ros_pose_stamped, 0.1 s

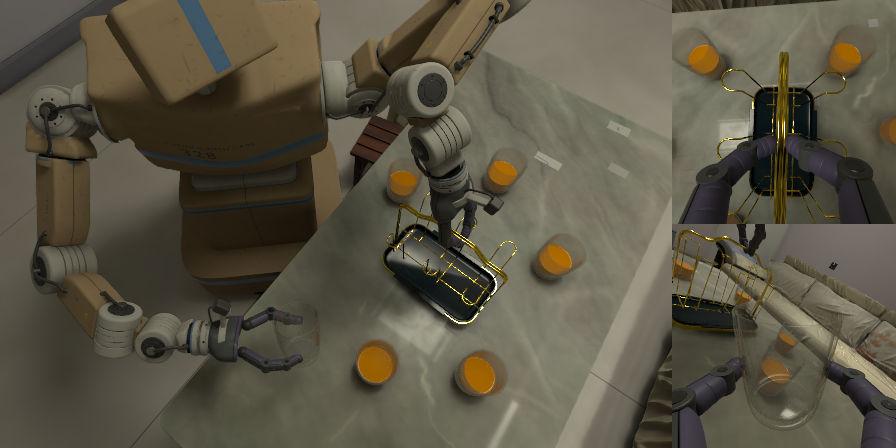R 529 105 145, 10 99 -10, 88 -5 48, 67, tips 0 -41 146, 0 42 146. L 399 422 218, 30 30 -91, 71 -71 0, 5, tips 0 9 145, 0 -12 146. Camera 677 167 906, -43 4 -90, 11 99 -1
right_pose: {position: {x: 0.5287, y: 0.1047, z: 0.1453}, orientation: {x: -0.410, y: -0.617, z: -0.595, w: 0.311}}
right_gripper: {position: 0.0667}
right_thumb: {thumb_x: 0.0000, thumb_y: -0.0415, thumb_z: 0.1456}
right_index: {index_x: 0.0000, index_y: 0.0418, index_z: 0.1463}
left_pose: {position: {x: 0.3986, y: 0.4220, z: 0.2183}, orientation: {x: -0.902, y: -0.372, z: -0.200, w: 0.085}}
left_gripper: {position: 0.0046}
left_thumb: {thumb_x: 0.0000, thumb_y: 0.0088, thumb_z: 0.1453}
left_index: {index_x: 0.0000, index_y: -0.0125, index_z: 0.1464}

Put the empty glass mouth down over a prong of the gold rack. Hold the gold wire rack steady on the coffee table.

right_pose: {position: {x: 0.5183, y: 0.1152, z: 0.1680}, orientation: {x: -0.296, y: -0.668, z: -0.639, w: 0.240}}
right_gripper: {position: 0.0523}
right_thumb: {thumb_x: 0.0000, thumb_y: -0.0158, thumb_z: 0.1399}
right_index: {index_x: 0.0000, index_y: 0.0028, index_z: 0.1353}
left_pose: {position: {x: 0.3991, y: 0.3988, z: 0.2186}, orientation: {x: -0.902, y: -0.373, z: -0.200, w: 0.082}}
left_gripper: {position: 0.0000}
left_thumb: {thumb_x: 0.0000, thumb_y: -0.0125, thumb_z: 0.1329}
left_index: {index_x: 0.0000, index_y: 0.0210, index_z: 0.1266}
